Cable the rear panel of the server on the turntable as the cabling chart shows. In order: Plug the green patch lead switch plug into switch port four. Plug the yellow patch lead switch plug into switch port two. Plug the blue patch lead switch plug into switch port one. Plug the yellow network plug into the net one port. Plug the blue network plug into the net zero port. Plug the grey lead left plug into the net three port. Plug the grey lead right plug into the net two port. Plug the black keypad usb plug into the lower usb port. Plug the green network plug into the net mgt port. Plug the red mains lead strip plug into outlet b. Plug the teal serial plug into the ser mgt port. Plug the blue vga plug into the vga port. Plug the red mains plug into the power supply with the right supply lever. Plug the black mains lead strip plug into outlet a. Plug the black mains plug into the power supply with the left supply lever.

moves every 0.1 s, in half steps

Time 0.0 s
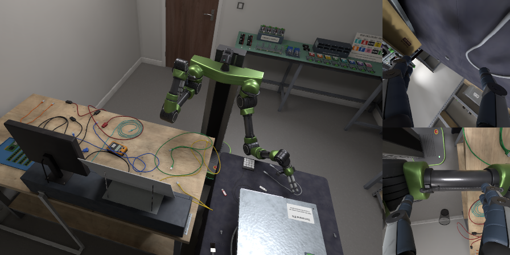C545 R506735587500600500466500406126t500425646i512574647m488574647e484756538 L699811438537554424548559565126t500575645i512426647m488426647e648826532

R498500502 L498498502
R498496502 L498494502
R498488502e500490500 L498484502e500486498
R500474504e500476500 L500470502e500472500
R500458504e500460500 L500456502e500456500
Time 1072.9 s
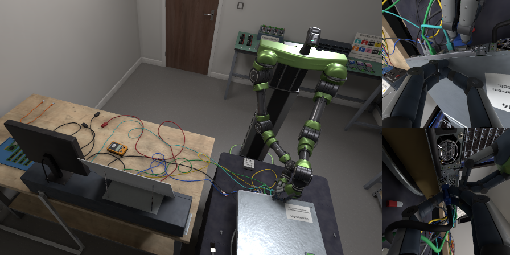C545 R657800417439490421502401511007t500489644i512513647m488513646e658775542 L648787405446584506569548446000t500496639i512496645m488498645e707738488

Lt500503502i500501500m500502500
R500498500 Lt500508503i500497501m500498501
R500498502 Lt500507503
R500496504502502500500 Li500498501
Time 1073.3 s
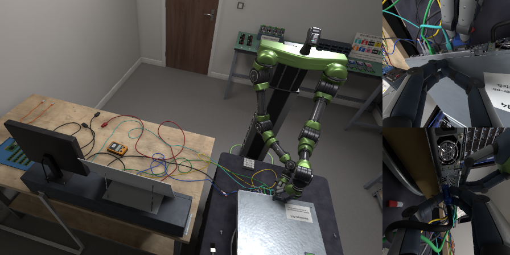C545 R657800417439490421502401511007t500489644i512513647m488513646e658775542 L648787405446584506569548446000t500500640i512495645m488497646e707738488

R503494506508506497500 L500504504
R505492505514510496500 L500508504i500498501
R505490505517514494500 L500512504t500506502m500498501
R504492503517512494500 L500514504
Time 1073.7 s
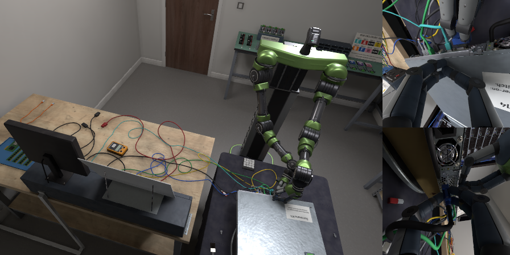C545 R658799417437494423501400507007t500489644i512513647m488513646e660774540 L648787405446584506569548446000t500500641i512493646m488497646e707738488

R504494501513508494500
R502496502 Li500501500
Lt500499501i500504500m500502499
Lt500488494i500513495m500511494
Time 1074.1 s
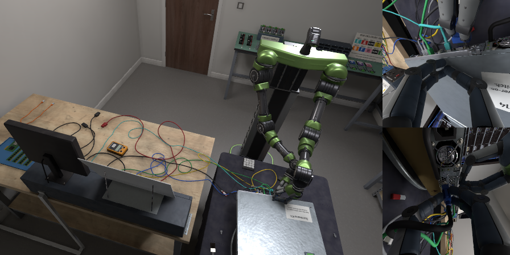C545 R658799418433501426498400500007t500489644i512513647m488513646e661772538 L648788405446584506569548446000t500503642i512491646m488496647e707737487

Lt500478487i500521490m500520488
Lt500477485i500523488m500521487
Lt500481488m500520488
R500500500
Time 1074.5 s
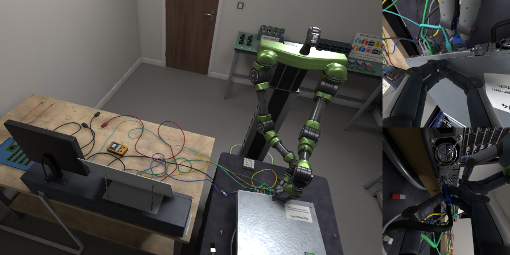C545 R658798418433501426498400500007t500489644i512513647m488513646e661772538 L648788405446584506569548446000t500495638i512494644m488499645e707737488

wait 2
R500500498 Lt500485490i500520491m500518490
Lt500490494i500515494m500514493
Lt500496498i500510497m500509496
Lt500501501i500505499m500504499
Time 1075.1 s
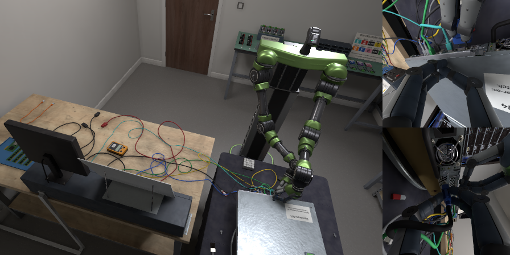C545 R658799418433501426498400500007t500489644i512513647m488513646e661772538 L648788405446584506569548446000t500496639i512494645m488498645e707737487

Lt500507503i500501501m500500501
Lt500508503i500499501m500498501
Li500500501
hold
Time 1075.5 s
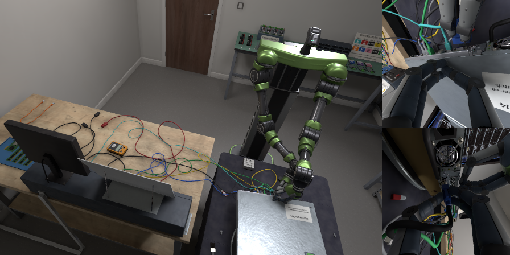C545 R658799417433501426498400500007t500489644i512513647m488513646e661772538 L648788405446584506569548446000t500500641i512492646m488498646e707737487

L499512506t500505502
Lm500498501
hold
Lt500505502m500497501
R496496500502504498500
R496494500505508495500 Li500503500
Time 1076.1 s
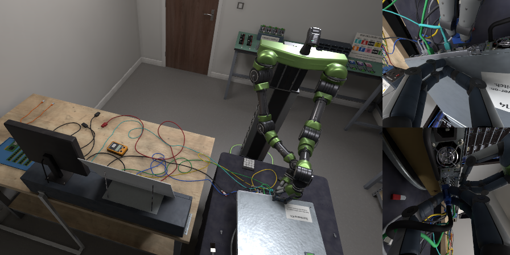C545 R658799417433502426498400499007t500489644i512513647m488513646e661772538 L648788405446584506569548446000t500503641i512491646m488497647e707737487

R494492501505508493500 Lt500503501
R494496501503506496500 Lt500494497i500509497m500506497
R496498499 Lt500483490i500518492m500516491
Lt500476485i500524488m500522487
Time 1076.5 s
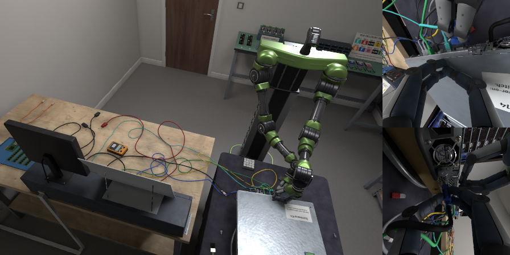C545 R657798417430505428496400497007t500489644i512513647m488513646e661771536 L648788405446584506569548446000t500500640i512492645m488497646e707737487

R498498498 Lt500480487
R498500498 Lt500483489
Lt500484490
Li500520490
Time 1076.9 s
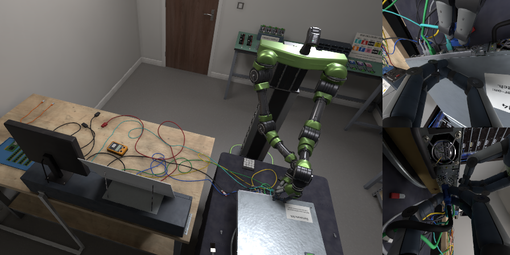C545 R657798417430505429496400497007t500489644i512513647m488513646e661770536 L648788405446584506569548446000t500495638i512495644m488499645e707737488

Lm500519489
Lt500487492i500517492m500516491
Lt500493496i500512495m500511494
R500500502 L502510504t500498499i500508498m500507497
L500506504t500504502i500503500m500502500
R502500504 L500500504t500508504i500499502m500498502
L500494504i500499501m500498501
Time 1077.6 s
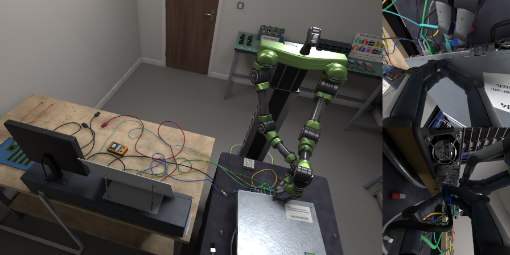C545 R657798417430505428496400497007t500489644i512513647m488513646e661771536 L648787405446584506569548446000t500498640i512494645m488498646e707737488

R502498504 L499490504t500506503
L499486504t500506502
hold
L500488504
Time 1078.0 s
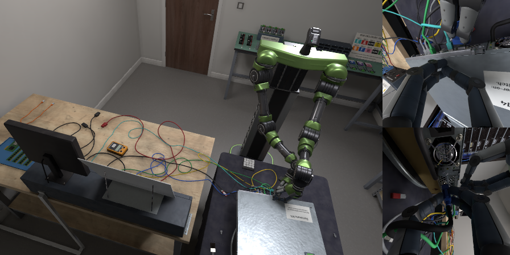C545 R657798417430505428496400497007t500489644i512513647m488513646e661771536 L648786405446584506569548446000t500500640i512494646m488497646e707738488

Lm500498501
Lt500505502
hold
Lt500505502m500497501
R500498502
hold
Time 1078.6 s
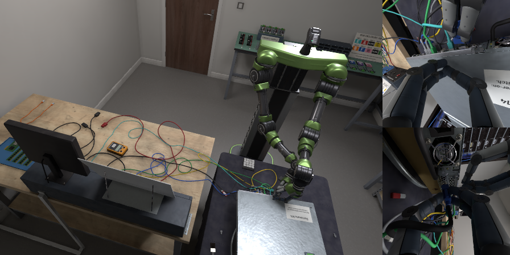C545 R657798417430505428496400497007t500489644i512513647m488513646e661771536 L648786405446584506569548446000t500504641i512493646m488496647e707738488

hold
Lt500499500i500503499m500502499
Lt500487494i500511495m500511494
R500498504 Lt500478486i500519490m500520489
L499498506t500481487i500517491m500517490
Lt500490494i500510495m500511495
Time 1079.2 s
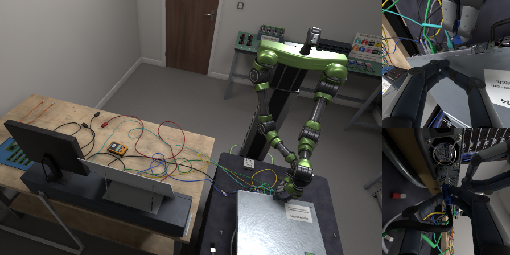C545 R658798417430505428496400497007t500489644i512513647m488513646e662771536 L648786405446584506569548446000t500499639i512498644m488499645e707738488

Lt500496498i500504498m500505498
Lt500502501i500499500m500500501
Lt500506503i500496502m500496502
hold
Lt500505502i500497501
R498498502
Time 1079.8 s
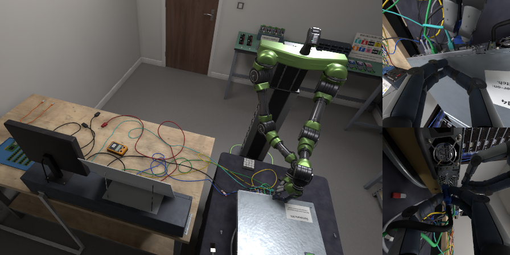C545 R658798417430505428496400497007t500489644i512513647m488513646e662771536 L648786405446584506569548446000t500503641i512494646m488496647e707738488

R496498500 Li500499500
R496498499 Lt500493496i500507497m500506497
Lt500482489i500515492m500516491
R498500500 Lt500475484i500521489m500521487
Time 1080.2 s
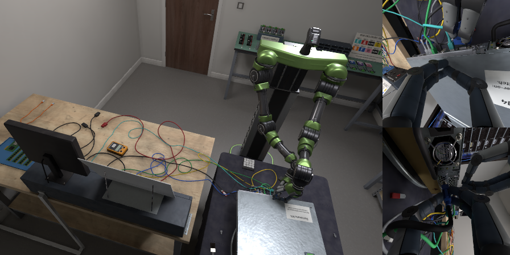C545 R657798417430505428496400497007t500489644i512513647m488513646e661771536 L648786405446584506569548446000t500501640i512497645m488498646e707738488

R496500500 Lt500483489i500515492m500516491
R496502502498496498500 Lt500491495i500509496m500509495
R494502503496494499500 Lt500497499i500503499m500504499
Lt500503502i500498501m500499501
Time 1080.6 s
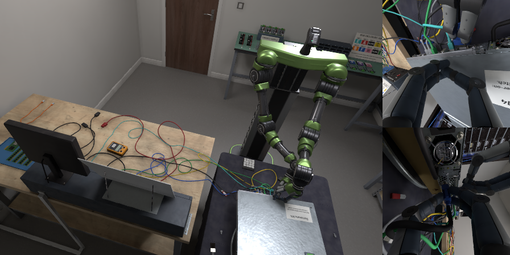C545 R657799417431505428495400498007t500489644i512513647m488513646e661771537 L648786405446584506569548446000t500499639i512498644m488499645e707738488

L500498502t500507503i500495502m500496502
Lt500507503
hold
Lm500498501
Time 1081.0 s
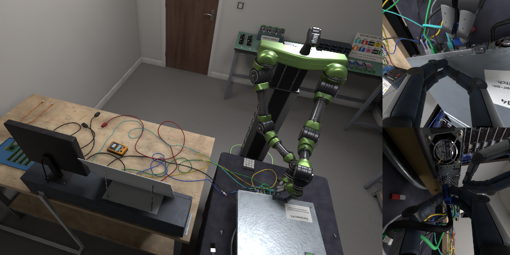C545 R656799417432504427495400499007t500489644i512513647m488513646e660772538 L648786405446584506569548446000t500504641i512494646m488496647e707738488

hold
Lt500492496i500506497m500506497
Lt500481490i500515493m500516492
R500498502500498500500 Lt500475484i500520489m500522487
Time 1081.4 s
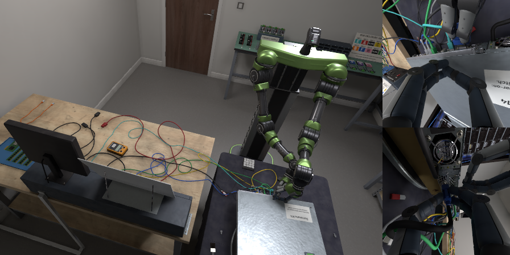C545 R656799417432504427495400499007t500489644i512513647m488513646e660772538 L648786405446584506569548446000t500500640i512497644m488498645e707738488

R498500502498494500500 Lt500483489i500515492m500516491
R496500502498490502500 Lt500491495i500509496m500510495
R496500502496488502500 Lt500497498i500503498m500505498
R496502502495486505500 Lt500503502i500499501m500500501
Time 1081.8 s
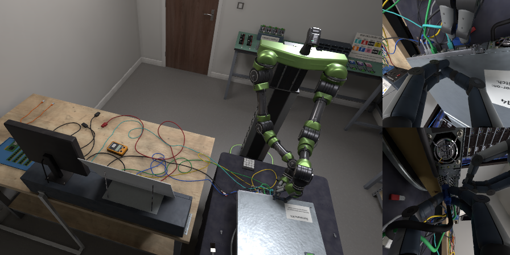C545 R656799417436503423496400499007t500489644i512513647m488514646e659774540 L648786405446584506569548446000t500499639i512497645m488499645e707738488

R496502502493488507500 Lt500507503i500495502m500496502
R496502502491490509500
R498502500489494507500 Lm500497501
R498502500489496507500
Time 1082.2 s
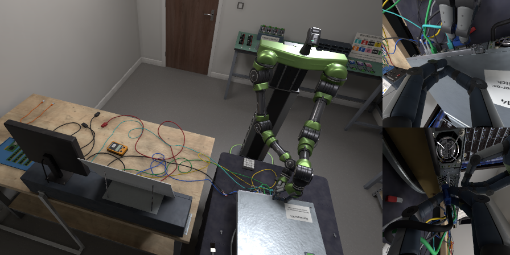C545 R656799417440496420501400504007t500489644i512513647m488513646e658776542 L648786405446584506569548446000t500504642i512493646m488496647e707738488

R500502500488500503500
R500502502488502501500 Lt500493496i500506497m500506497
R502502502490502499500 Lt500482489i500515492m500515491
R500500500492500497500 Lt500476484i500521488m500521487
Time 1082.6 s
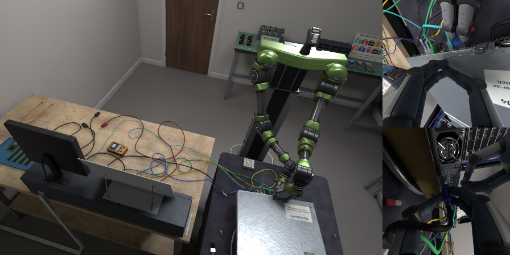C545 R656800417439491421502400510007t500489644i512513647m488513646e658776542 L648786405446584506569548446000t500499639i512497644m488498645e707738488

Lt500483490i500515492m500516491
R500498500496500499500 Lt500492495i500509496m500510495
R500498502 Lt500498499i500503499m500505499
Lt500503502i500499501m500500501
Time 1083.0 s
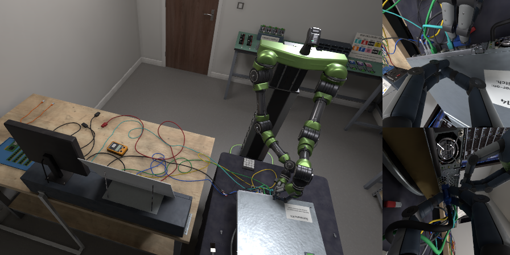C545 R656800416439490421501401512007t500489644i512513647m488513646e658775542 L648786405446584506569548446000t500499639i512497644m488498645e707738488

Lt500507504i500495503m500496503
hold
Lm500497501
Li500498500
Lt500498499i500502499m500502499
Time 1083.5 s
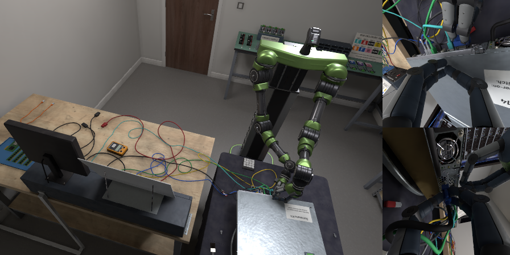C545 R656800416439490421501401512007t500489644i512513647m488513646e658775542 L648786405446584506569548446000t500505642i512493647m488495648e707738488

R500498500 Lt500486492i500512494m500512493
R500498498 Lt500477485i500520489m500521488
R498496496 Lt500479486i500519489m500520488
R497496494 Lt500488493i500511494m500513493
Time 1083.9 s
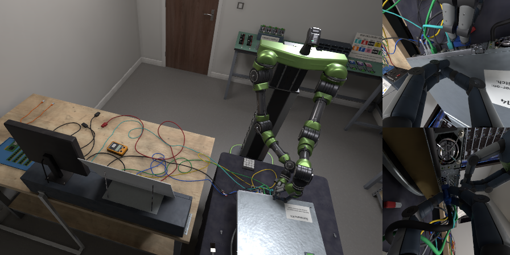C545 R656800416439490421501401512007t500489644i512513647m488513646e658775542 L648786405446584506569548446000t500498639i512498644m488499645e707738488

R497498492 Lt500494497i500506497m500507497
R497498492 Lt500499500i500501500m500502500
R499498490 Lt500505503i500496502m500498502
R499498488 Lt500507503i500495502m500496502
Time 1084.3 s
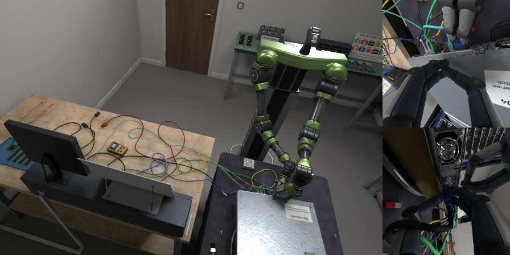C545 R655800416439490421501401512007t500489644i512513647m488514646e658775541 L648785406446584506569548445000t500500640i512496645m488497646e706738488

hold
hold
Lm500499500
R497496490 Lt500493497i500507497m500507497
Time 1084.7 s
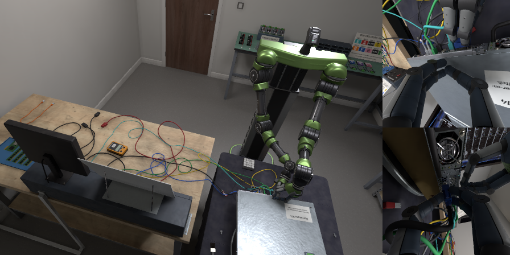C545 R655800416439490421501401512007t500489643i512513647m488514646e658775541 L648785406446584506569548446000t500505642i512493646m488495647e706737488

Lt500481490i500516492m500516491
Lt500475484i500521488m500522487
Lt500482489i500515492m500516491
R499496492 Lt500491495i500509496m500510495
R500496496 Lt500497498i500504499m500505498
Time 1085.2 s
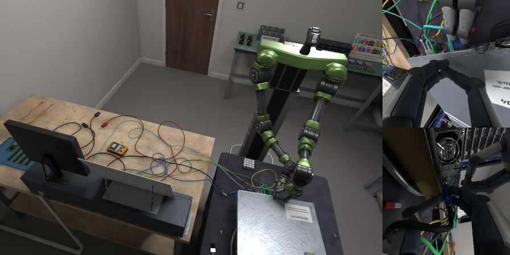C545 R655800416439490421501401512007t500489643i512513647m488514646e658775541 L648785405446584506569548446000t500498639i512498644m488499645e706737488

R500496500 Lt500502501i500499501m500500501
R502496502 Lt500507503i500495502m500496502
R502496504
R503496506
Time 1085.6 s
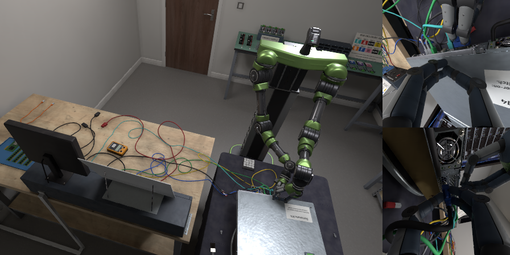C545 R656800416439490421501401512007t500489643i512513647m488514646e658775542 L648786405446584506569548446000t500503641i512493646m488496647e707738488

hold
Li500499500
Lt500493496i500507497m500506497
Lt500482489i500516492m500516491
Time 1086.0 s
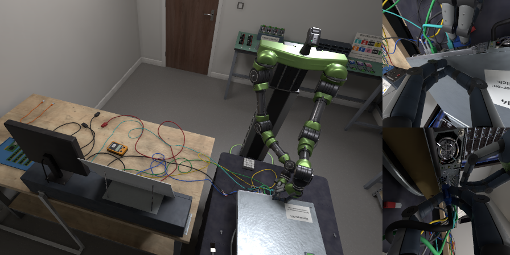C545 R656800416439490421501401512007t500489644i512513647m488514646e658775542 L648786405446584506569548446000t500503641i512495645m488496646e707738488

Lt500476484i500521488m500521487
Lt500483489i500515492m500516491
Lt500491495i500509496m500510496
Lt500497499i500503499m500504499
Rt500527484 Lt500503502i500499501m500500501
Rt500521489i500481491m500482492 Lt500507503i500495502m500496502
R500498502t500505497i500495496m500495497
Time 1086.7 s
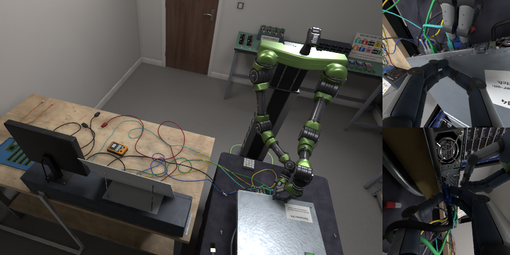C545 R656800416439490421501401512008t500488644i512513647m488514646e658775542 L648786405446584506569548446000t500502640i512495646m488497647e707738488

Rt500490501i500508499m500507500
Rt500488502i500510500m500509501
Rt500487502i500511501m500510501 Lt500499500i500502500m500501500
Rt500490502i500506501m500505501 Lt500487494i500511495m500511495
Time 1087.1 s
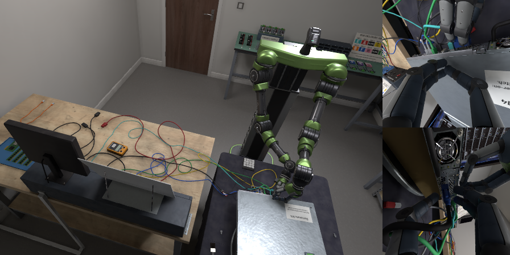C545 R656799416439490421501401512030t500476646i512523646m488523647e658775542 L648786405446584506569548446000t500504642i512494646m488495647e707738488

R505500507t500493500i500502500m500502500 Lt500477486i500519489m500520488
R510500515 Lt500478486i500519489m500520488
R512500517t500499500 Lt500487492i500512494m500513493
Rt500501500 Lt500494496i500507497m500507496
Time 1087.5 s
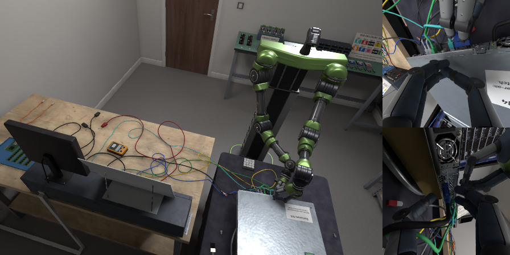C545 R657800418440490421501401512034t500472646i512523646m488523647e658776543 L648786405446584506569548446000t500498639i512497644m488499645e707738488

Lt500500499i500502500m500503499
Rt500502500 Lt500505503i500497502m500498502
Rt500502500 Lt500506503i500496502m500496502
Rt500502500 Li500496501
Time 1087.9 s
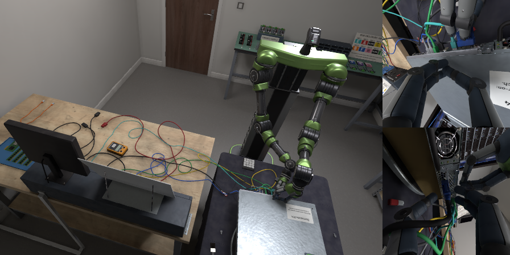C545 R657800418439490421501401512032t500474646i512523646m488523647e658776543 L648786405446584506569548446000t500502641i512495646m488496647e707738488

Rt500502500 Lt500505502
hold
Lt500499499i500503499m500502499
Rt500501500 Lt500486492i500512494m500512493
